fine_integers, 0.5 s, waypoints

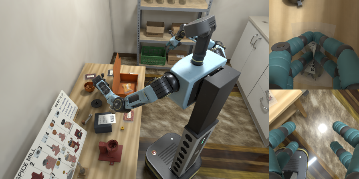R 482 -265 1070, 46 5 -89, 10 -99 0, 55, tips 19 -35 131, 19 35 131, -19 35 131, -19 -35 131. L 618 300 834, 40 -36 -84, -67 -74 0, 0, tips 19 4 132, 19 -7 133, -19 -9 132, -19 7 133. Base. Camera -370 744 1862, 57 -43 -70, -60 -80 0
48200,-26510,107038,-30262,-1553,-7395,5461,1858,-3538,13133,1857,3543,13091,-1857,3549,13088,-1857,-3536,13135,61821,30037,83404,26462,-10110,7774,0,1857,367,13215,1857,-680,13316,-1857,-888,13182,-1857,748,13259,0,0,0

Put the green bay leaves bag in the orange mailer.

48175,-26490,107061,-30258,-1552,-7396,5508,1858,-3561,13134,1857,3581,13093,-1857,3588,13090,-1857,-3506,13089,59579,32050,94593,26454,-10095,7797,41,1857,-840,12592,1857,1164,12367,-1857,717,12381,-1857,-917,12411,5,-5,-1
